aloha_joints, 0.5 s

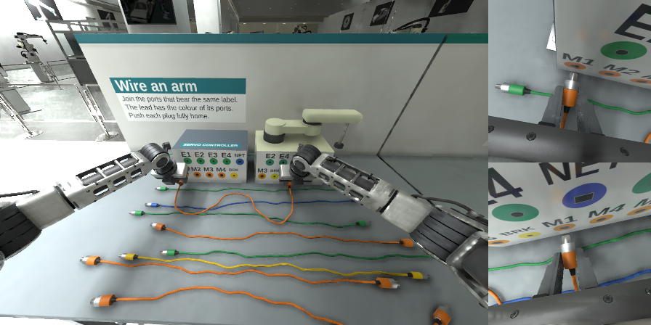R joints 60 27 -66 77 43 -73 45, 608 -152 54, 46 1 -89, 2 -100 0, 20. L joints 59 44 -65 80 52 -65 37, 602 281 54, 47 1 -88, 2 -100 0, 20. Torso joints 461. Base. Head 3 36. Camera 127 4 499, 81 4 -59, 5 -100 0
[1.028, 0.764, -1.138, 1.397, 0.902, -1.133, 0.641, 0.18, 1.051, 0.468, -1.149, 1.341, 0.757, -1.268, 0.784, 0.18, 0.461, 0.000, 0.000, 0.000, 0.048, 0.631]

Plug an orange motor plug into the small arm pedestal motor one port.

[1.047, 0.727, -1.135, 1.325, 0.912, -1.125, 0.603, 0.00, 1.069, 0.439, -1.143, 1.268, 0.764, -1.244, 0.747, 0.00, 0.461, 0.000, 0.000, 0.000, 0.048, 0.631]
